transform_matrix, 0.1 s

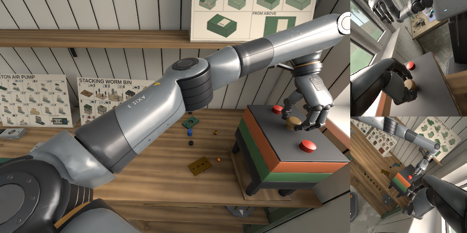R 291 -319 439, 1 0 -100, 77 64 1, 24, tips 16 26 124, 25 67 124, 6 67 125, -13 40 66. L 577 -115 315, 0 0 -100, 66 75 0, 31, tips 18 -21 123, 25 -68 124, 6 -70 125, -14 -43 57. Base. Head 30 42. Camera 123 42 618, 64 37 -67, 50 -87 0
right matrix: -0.640 0.769 0.005 0.291 0.769 0.640 0.004 -0.319 0.000 0.006 -1.000 0.439; gripper: 0.024; thumb: 0.016 0.026 0.124; index: 0.025 0.067 0.124; middle: 0.006 0.067 0.125; ring: -0.013 0.040 0.066
left matrix: -0.753 0.658 0.000 0.577 0.658 0.753 -0.002 -0.115 -0.001 -0.001 -1.000 0.315; gripper: 0.031; thumb: 0.018 -0.021 0.123; index: 0.025 -0.068 0.124; middle: 0.006 -0.070 0.125; ring: -0.014 -0.043 0.057
base: 0.000 0.000 0.000
head: 0.522 0.733

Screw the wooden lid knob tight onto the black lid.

right matrix: -0.640 0.769 0.005 0.291 0.769 0.640 0.004 -0.320 0.000 0.007 -1.000 0.439; thumb: 0.017 0.026 0.124; index: 0.025 0.068 0.124; middle: 0.006 0.066 0.125
left matrix: -0.862 0.507 0.001 0.578 0.507 0.862 -0.002 -0.115 -0.001 -0.001 -1.000 0.315; gripper: 0.036; thumb: 0.018 -0.019 0.123; index: 0.026 -0.073 0.124; middle: 0.006 -0.075 0.125; ring: -0.013 -0.042 0.058
